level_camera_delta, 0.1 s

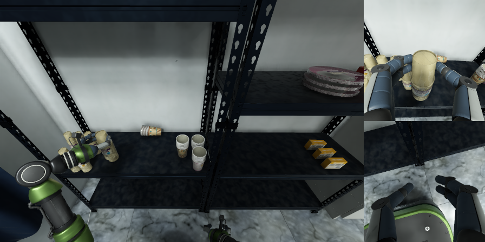R 173 845 214, 12 84 52, 98 -3 -18, 44, tips 0 -31 145, 12 30 146, -12 31 146. L -363 445 446, 6 27 96, 100 -1 -6, 43, tips 0 30 145, 12 -30 147, -12 -32 146. Base. Head 0 38. Camera 1277, 0 62 79, 100 0 0

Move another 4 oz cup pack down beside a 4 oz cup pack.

R500500500500500500501t500500500i500499500m500500500 L503566508500500500486t500486497i500512497m500512497
